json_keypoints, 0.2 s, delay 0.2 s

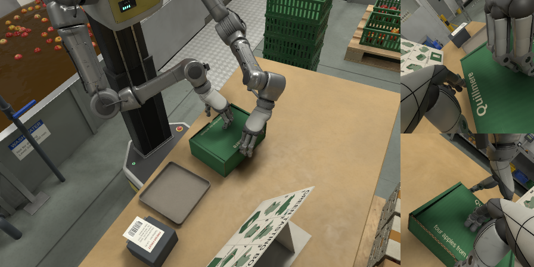R 510 9 918, -12 -3 -99, 97 21 -12, 66, tips 12 10 134, 25 94 136, 7 92 135, -12 94 132. L 673 24 887, 3 0 -100, -16 99 -1, 104, tips 9 10 133, 26 -112 135, 6 -113 136, -11 -113 132. Base. Camera 1143 -581 1812, -52 41 -75, 69 72 -10
{"right": {"points": [525.0, 11.6, 1036.9, 468.6, -0.6, 923.2, 552.4, 17.8, 912.5], "thumb": [12.0, 10.3, 133.9], "index": [24.6, 94.0, 135.5], "middle": [7.2, 92.1, 135.1], "ring": [-11.6, 94.5, 131.5]}, "left": {"points": [668.8, 24.4, 1007.0, 662.6, 85.3, 886.7, 682.9, -36.7, 887.5], "thumb": [8.7, 10.2, 133.0], "index": [25.8, -112.3, 134.9], "middle": [6.5, -112.5, 135.5], "ring": [-11.4, -112.8, 131.6]}, "base": [0.0, 0.0, 0.000]}

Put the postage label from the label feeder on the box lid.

{"right": {"points": [525.3, 12.2, 1086.5, 467.7, -0.4, 972.9, 553.8, 18.6, 961.9], "thumb": [12.0, 8.3, 133.9], "middle": [6.9, 93.7, 135.1], "ring": [-11.7, 95.0, 131.5]}, "left": {"points": [668.1, 23.9, 1007.0, 662.3, 85.0, 886.8, 682.1, -37.1, 887.4], "thumb": [8.9, 9.8, 133.4], "index": [25.8, -113.3, 134.9], "middle": [6.5, -112.6, 135.5], "ring": [-11.4, -112.9, 131.6]}, "base": [0.1, 0.0, 0.000]}
